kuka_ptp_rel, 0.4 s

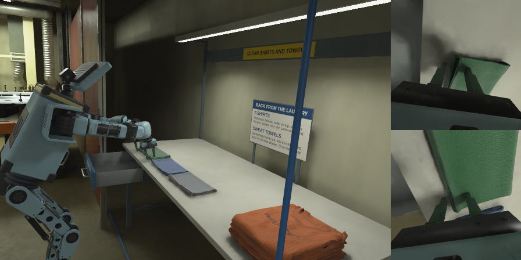R joints 105 2 -89 54 -110 77 -31, 645 -18 820, 21 -1 -98, 97 -10 21, 44. L joints 94 25 -68 67 -120 82 -58, 664 198 822, 21 -2 -98, 97 -10 22, 43. Torso joints 404. Base. Camera -191 -1680 1404, 58 79 -20, 81 -58 6

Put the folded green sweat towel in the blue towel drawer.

R: PTP_REL {A1 -0.18, A2 -0.09, A3 -0.07, A4 -0.29, A5 -0.06, A6 -0.23, A7 -0.13}
L: PTP_REL {A1 -0.09, A2 -0.04, A3 -0.06, A4 -0.12, A5 -0.04, A6 -0.16, A7 -0.04}
